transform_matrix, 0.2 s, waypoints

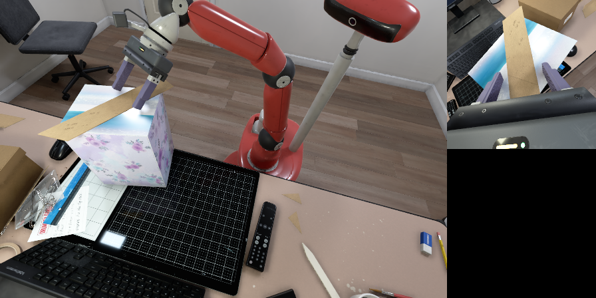R 391 -403 280, 65 -36 -67, -48 -88 0, 78. Camera 719 -98 628, -57 -10 -81, -27 96 7
matrix: 0.587 -0.483 0.650 0.391 -0.322 -0.876 -0.360 -0.403 0.743 0.002 -0.670 0.280; gripper: 0.078

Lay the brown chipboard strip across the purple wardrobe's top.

matrix: 0.590 -0.482 0.647 0.391 -0.322 -0.876 -0.359 -0.402 0.740 0.004 -0.672 0.279; gripper: 0.082
